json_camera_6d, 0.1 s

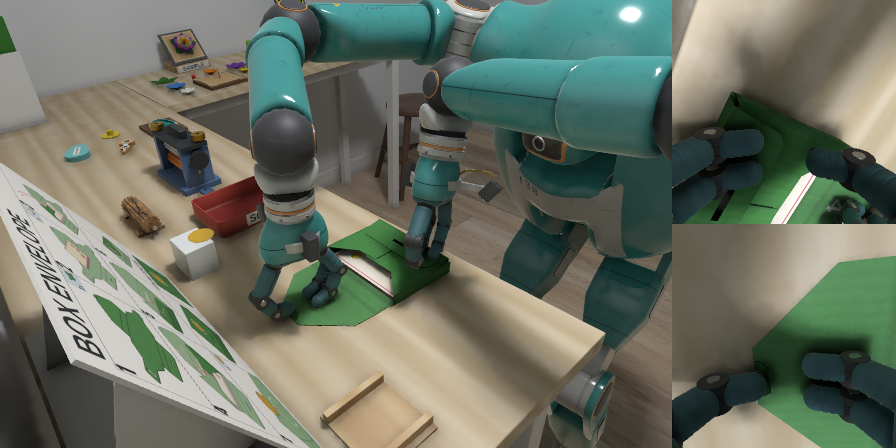R -47 112 649, 4 85 52, 80 -34 50, 22, tips 0 -20 129, 12 19 131, -12 20 131. L 116 52 671, -12 95 30, -43 22 -88, 26, tips 0 23 130, 12 -21 130, -12 -21 131. Base. Camera 436, -7 -85 -53
{"right": {"position": [-0.047, 0.112, 0.649], "rotation": [-0.604, -0.390, 0.695, 0.796, -0.342, 0.500], "gripper": 0.022, "thumb": [0.000, -0.020, 0.129], "index": [0.012, 0.019, 0.131], "middle": [-0.012, 0.020, 0.131]}, "left": {"position": [0.116, 0.052, 0.671], "rotation": [0.896, 0.233, -0.379, -0.428, 0.220, -0.876], "gripper": 0.026, "thumb": [0.000, 0.023, 0.130], "index": [0.012, -0.021, 0.130], "middle": [-0.012, -0.021, 0.131]}, "base": [0.000, 0.000, 0.000]}

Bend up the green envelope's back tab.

{"right": {"position": [-0.045, 0.113, 0.650], "rotation": [-0.605, -0.392, 0.693, 0.789, -0.415, 0.453], "gripper": 0.023, "thumb": [0.000, -0.020, 0.129], "index": [0.012, 0.019, 0.130], "middle": [-0.012, 0.019, 0.130]}, "left": {"position": [0.116, 0.058, 0.672], "rotation": [0.895, 0.235, -0.378, -0.427, 0.209, -0.880], "gripper": 0.028, "thumb": [0.000, 0.023, 0.130], "index": [0.012, -0.025, 0.134], "middle": [-0.012, -0.022, 0.131]}, "base": [0.000, 0.000, 0.000]}
